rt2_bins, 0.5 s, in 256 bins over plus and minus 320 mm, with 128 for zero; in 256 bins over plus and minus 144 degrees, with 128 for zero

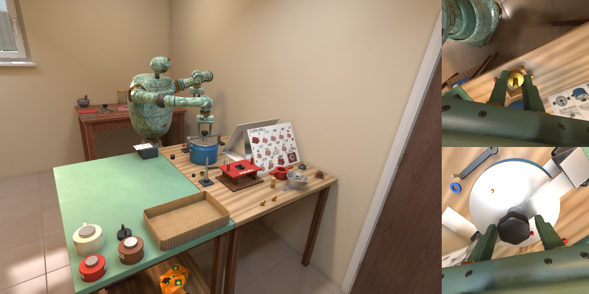R 657 -218 203, 0 1 -100, -88 -48 0, 62. L 392 107 312, 0 0 -100, 93 36 0, 24. Base. Camera 1428 -1620 782, -38 84 -39, 90 44 6

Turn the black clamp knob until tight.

0 128 128 128 128 128 183 111 128 128 128 128 128 128 254 128 128 128
